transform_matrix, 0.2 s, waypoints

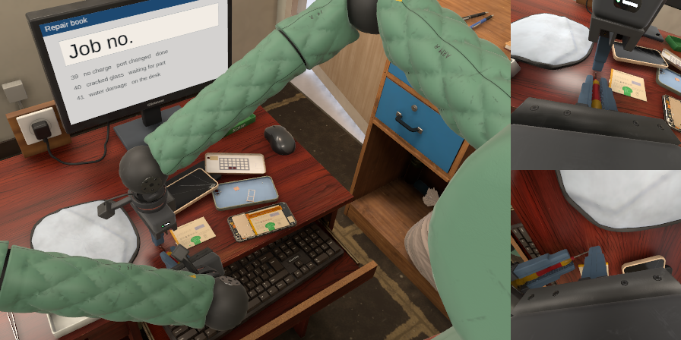R 679 54 23, 0 0 -100, 100 10 0, 0. L 624 49 26, 91 9 -41, 10 -100 0, 13. Base. Camera 95 211 824, 58 -40 -71, -53 -85 4
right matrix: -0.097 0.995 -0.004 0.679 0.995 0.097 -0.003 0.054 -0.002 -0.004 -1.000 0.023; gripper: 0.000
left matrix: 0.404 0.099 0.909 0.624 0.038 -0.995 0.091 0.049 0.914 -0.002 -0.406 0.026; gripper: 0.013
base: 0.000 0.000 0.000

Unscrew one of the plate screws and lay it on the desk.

right matrix: -0.097 0.995 -0.004 0.679 0.995 0.097 -0.004 0.053 -0.003 -0.004 -1.000 0.022
left matrix: 0.405 0.099 0.909 0.624 0.038 -0.995 0.091 0.048 0.914 -0.002 -0.406 0.026; gripper: 0.000
